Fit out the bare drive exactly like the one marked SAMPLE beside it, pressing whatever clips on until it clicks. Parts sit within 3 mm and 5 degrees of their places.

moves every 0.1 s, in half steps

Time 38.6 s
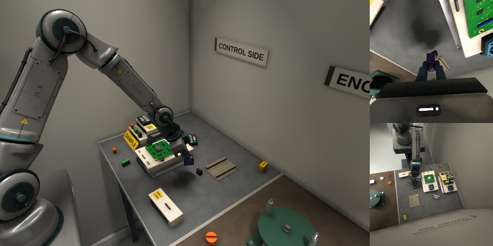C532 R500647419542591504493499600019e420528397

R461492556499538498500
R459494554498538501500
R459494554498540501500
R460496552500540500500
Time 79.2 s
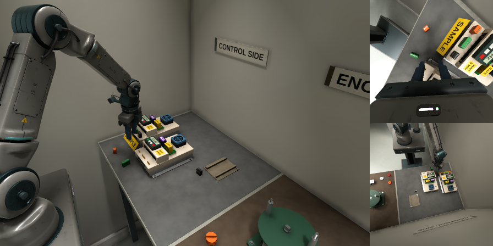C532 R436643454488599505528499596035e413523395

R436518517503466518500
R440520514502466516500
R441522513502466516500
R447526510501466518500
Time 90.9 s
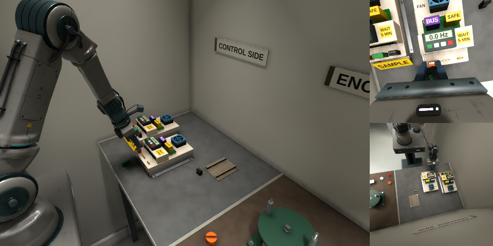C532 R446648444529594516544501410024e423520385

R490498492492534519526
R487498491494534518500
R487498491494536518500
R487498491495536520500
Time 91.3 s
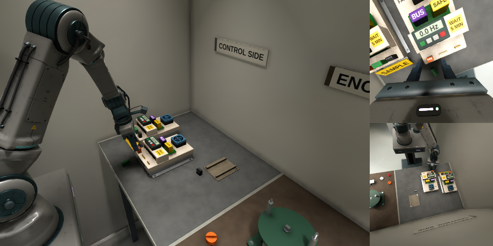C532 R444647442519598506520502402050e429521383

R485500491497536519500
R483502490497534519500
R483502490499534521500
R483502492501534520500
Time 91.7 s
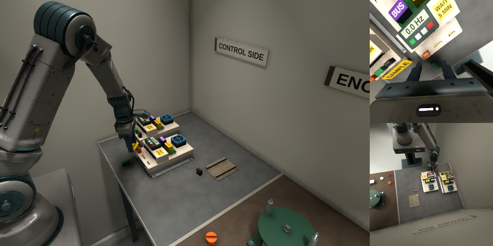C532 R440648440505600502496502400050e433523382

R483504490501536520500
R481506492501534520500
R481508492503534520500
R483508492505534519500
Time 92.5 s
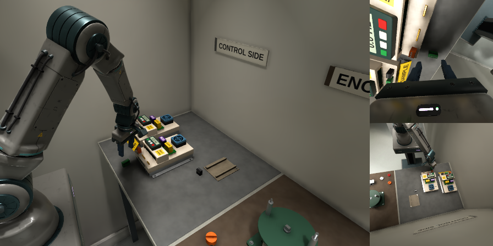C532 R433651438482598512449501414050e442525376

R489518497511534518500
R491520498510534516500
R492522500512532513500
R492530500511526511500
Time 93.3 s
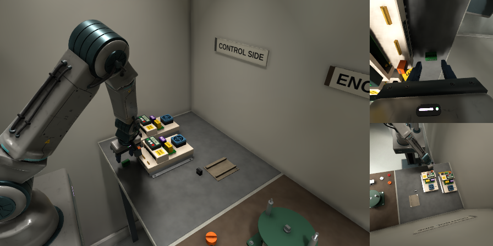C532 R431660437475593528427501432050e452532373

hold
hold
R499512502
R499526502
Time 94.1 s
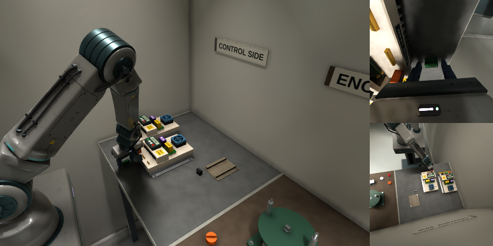C532 R431667438475593528427501432050e454536378

hold
R500502500
hold
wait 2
R500500500500500500460
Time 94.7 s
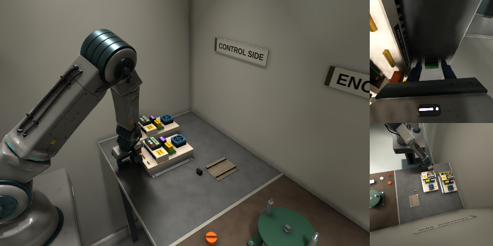C532 R431668438475593528427501432050e454537379

R500500500500500500460
R500500500500500500461
hold
R500494500
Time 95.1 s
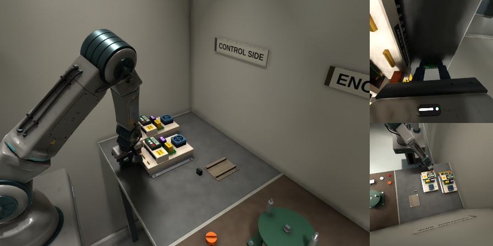C532 R431668438475593528427501432033e454537379

R500482500
R500470500500508500500
R502460501500524500500
R504458501500536500500
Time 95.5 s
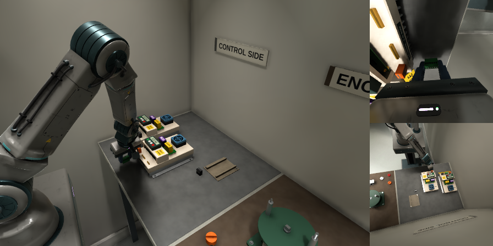C532 R431661439478593531420501440033e451532376

R509460502500540500500
R513464501500540500500
R515466500500540500500
R516468500500540500500
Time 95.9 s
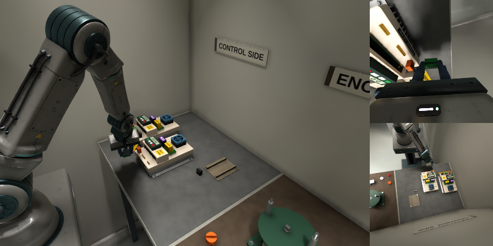C532 R434654439487592536406501465033e443524374

R518472499500540500500
R518476499500540500500
R520478499500542500500
R522480496500540500500
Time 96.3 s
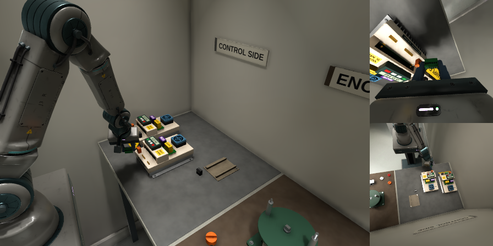C532 R437649439498592538400500493033e434519373

R524482496500540500500
R524484498500540500500
R524486498500540500500
R524490496499540498500
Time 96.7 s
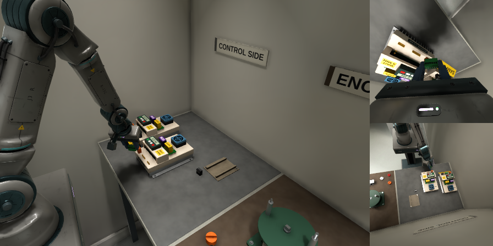C532 R442646438508592538402500521033e426515374

R524492496499540498500
R524494496500542500500
R524494496500542500500
R523496494500540500500
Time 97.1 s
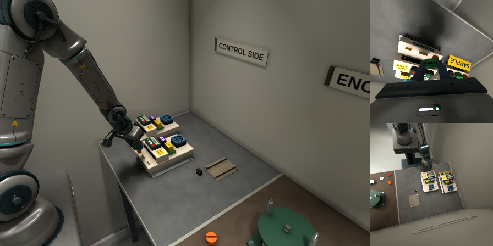C532 R447645437518592534412500548033e416514378

R519498495500540500500
R519500495500540500500
R517502495499540498500
R515502494499540498500
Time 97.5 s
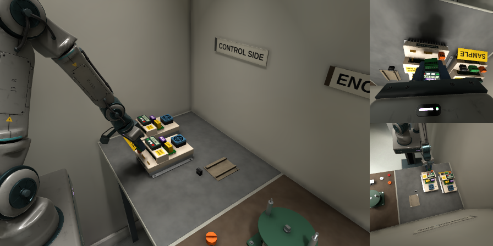C532 R451645436527592528429500570033e406515384

R513504494500542500500
R511514495500534500500
R510532497498522501500
R505538497498510501500
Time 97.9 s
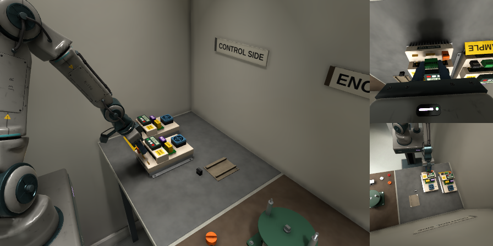C532 R452649435532592521445500583033e398519392

R503524497500504500500
hold
hold
hold
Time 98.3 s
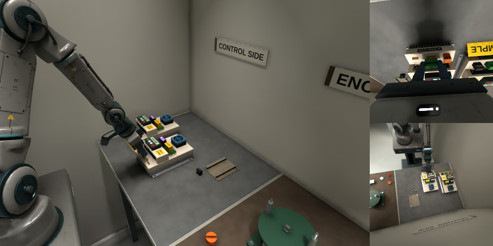C532 R453651435532592521445500584033e400520394

R501504502
R500508500
R500512500
R500512500
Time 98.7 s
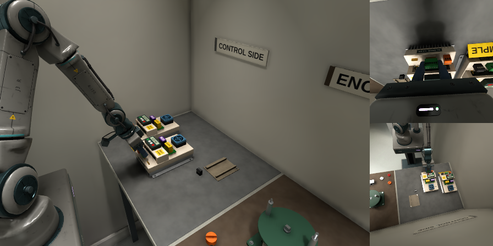C532 R453652435532592521445500584033e401521395

R500514500
R498516501
R500514500
hold
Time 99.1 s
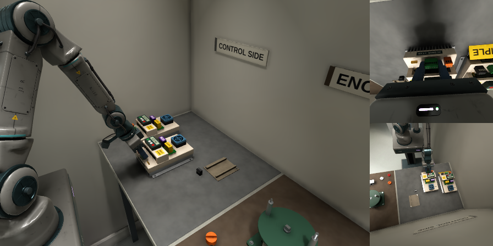C532 R453654435532592521445500584033e403522396

hold
R500512500498500501500
R500518500
R499524498
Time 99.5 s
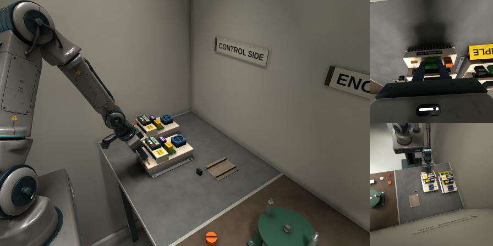C532 R453654435533592521445500584033e403522396

R499530498
hold
hold
R500520500
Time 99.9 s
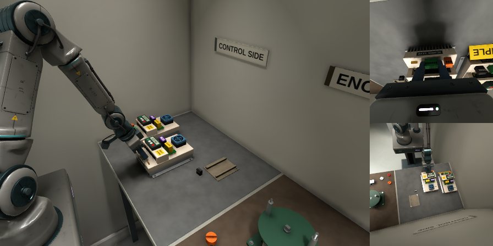C532 R453655435533592522445500584033e403522396

R500510500
R500502500
R500496500
R500494500
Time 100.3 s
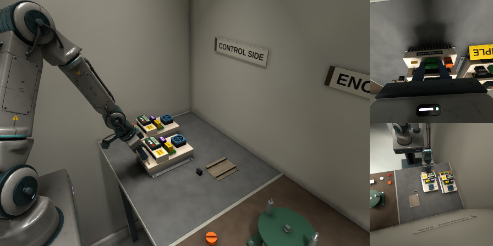C532 R453655435532592521445500584033e403522396

hold
hold
R500494500498500501510
R500494500498500501507
hold
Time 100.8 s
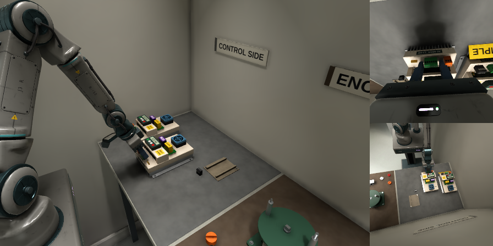C532 R453654435532592521445500584040e402522396

hold
hold
hold
hold
R500478500
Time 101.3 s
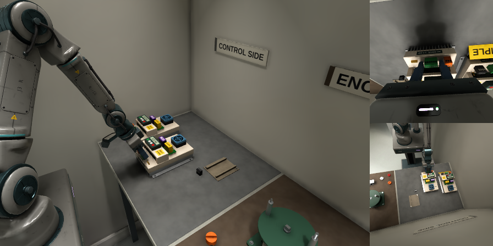C532 R453654435532592520445500584040e401522396

R504456501
R528438497502496499500
R560436490501492498500
R593450484501490498500
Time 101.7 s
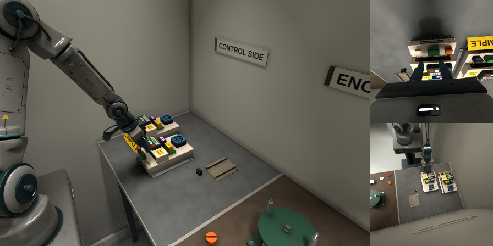C532 R458643435532592522443500582040e399517390

R605470481501490498500
R610488477501492498500
R611500475502494499500e589510478
R611510473502494499500e594518479
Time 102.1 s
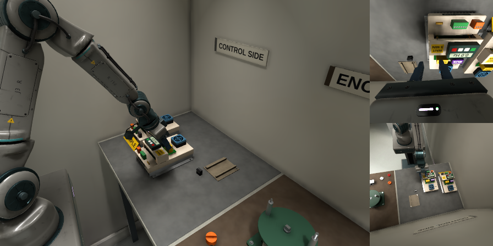C532 R480639430532592524438500579040e415517384

R609520473503494497500e600524478
R604532472503492497500
R598544472501492498500
R583558476502494499500
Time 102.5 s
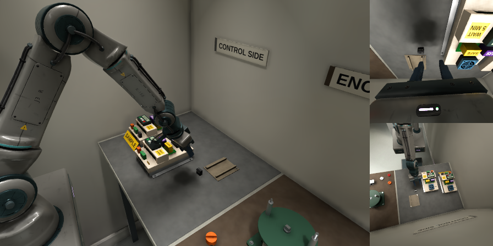C532 R501645424532591527435500576040e436523380

R563568481502494499500
R538564488
R519552495501498498500
R504528499
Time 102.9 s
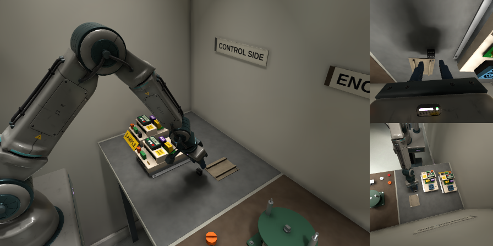C532 R511658422531590529432500574040e451532376

R500510500
hold
hold
R500514500500504500500
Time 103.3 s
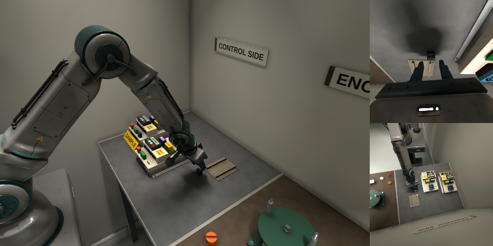C532 R511659422532590529432500574040e452533375

R502528501500508500500
R503536503
R503534503
R502524501
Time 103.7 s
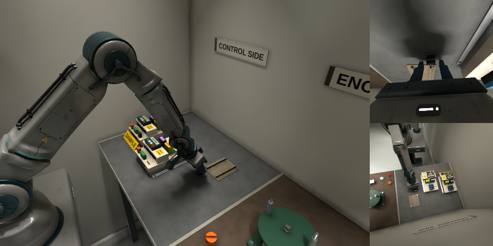C532 R511665422533590528435500576040e456537377

R502516499
hold
hold
R498500501
hold
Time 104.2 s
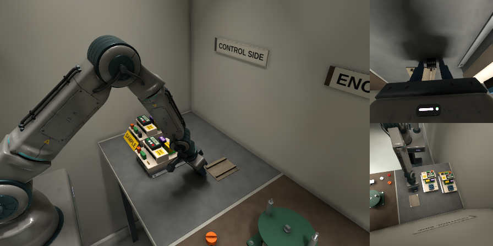C532 R511667422533590528435500576040e457539377

hold
R500500500500502500460
hold
hold
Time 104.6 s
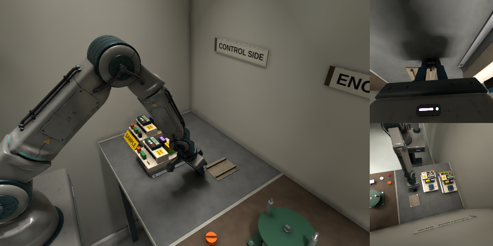C532 R511667422533590528436500577022e457539377

hold
R502494499
R500482500500498500500
R494460502
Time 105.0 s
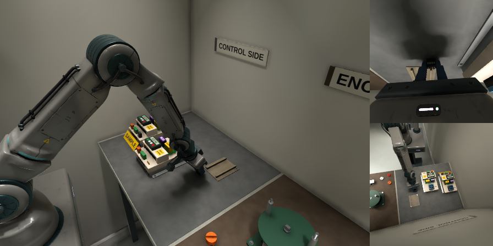C532 R511666422533590528435500576022e456538377

R484434500500502500500
R466418503500506500500
R444418507500506500500
R423432508500506500500
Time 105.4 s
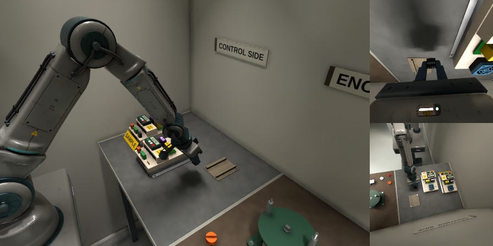C532 R505651423534590527437500578022e442527379

R411448507500506500500
R401462508500506500500
R397472509498506501500
R396482507498506501500
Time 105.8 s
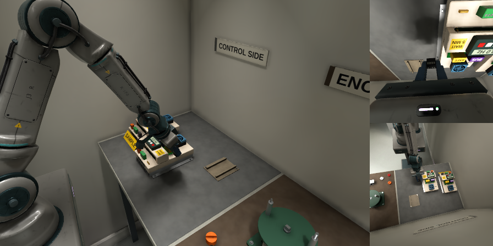C532 R486643425535590526440500580022e423518380

R394492505501506502500
R397504500500506500500
R404516498500508500500
R426532501
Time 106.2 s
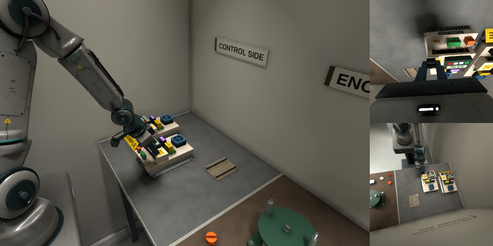C532 R465643425536590525444500583022e408514382

R461546500
R487544499
R498524501
hold
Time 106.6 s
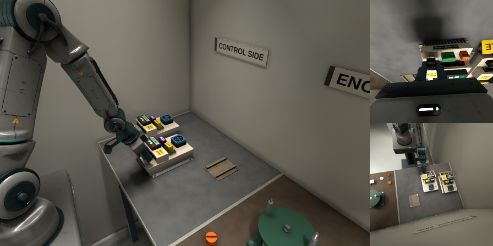C532 R459650426536590524445500584022e413517385

hold
hold
R501506498
R499510498500502500500
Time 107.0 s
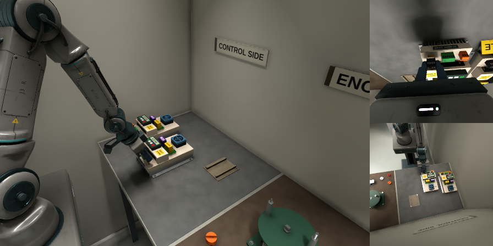C532 R459650426536590524445499584022e413517385

R499514498
R500514500
R500516500
R502516499
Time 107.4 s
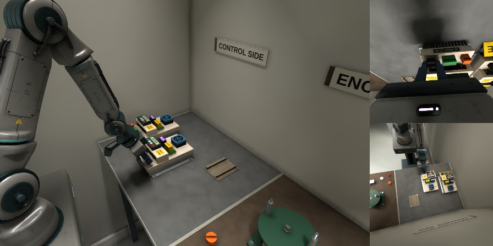C532 R459654425536590524446499584022e416519387

R500510500
R500506500
hold
hold
R500512500
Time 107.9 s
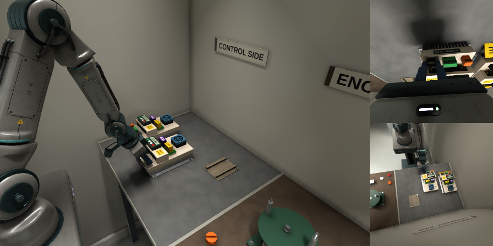C532 R459654425536590524446500584022e417519387

R500518500e524510504
R500524500e529514507
R500530500
R500532500
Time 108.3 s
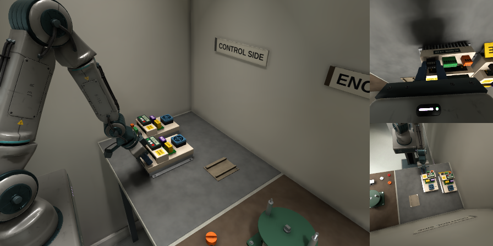C532 R459654425537590525446499584022e419519387

R500530500
R500522500
R500514500
R500506500
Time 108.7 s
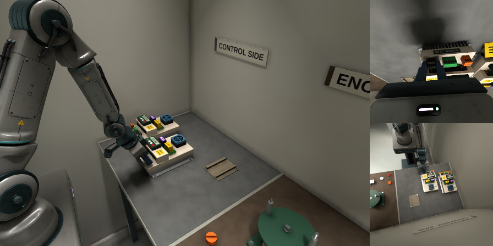C532 R459654425537589525446499584022e419519387

R500498500
hold
hold
hold
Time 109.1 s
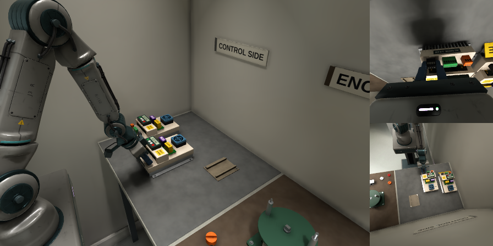C532 R459654425537590524446499584022e418519387

R500496500499498502510
R500496500499498502507
hold
hold
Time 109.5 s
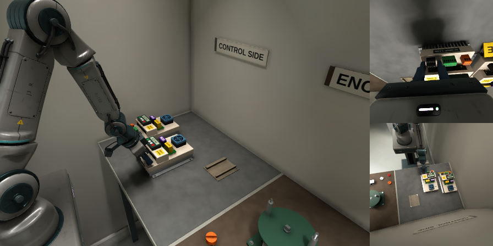C532 R459654426536590524445499584029e418519386

hold
hold
R500480500
R500456500
R491436506500496500500
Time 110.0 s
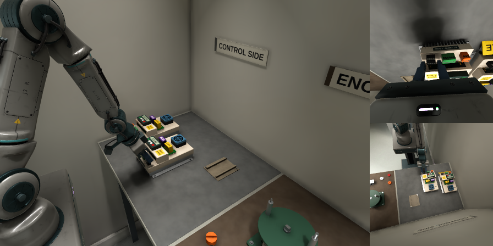C532 R459650426535590524445499584029e413517385

R486432510500492500500
R478430520500488500500
R463434531500486500500e408484479
R445442543500484500500e416488479
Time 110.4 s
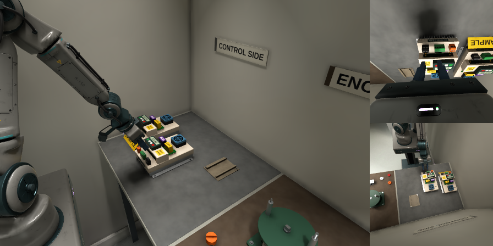C532 R454636429533590527439499579029e395512380

R437458550499484498500e432496485
R433476553499482498500e445500494
R441494544500484500500e468504502
R457506532500486500500
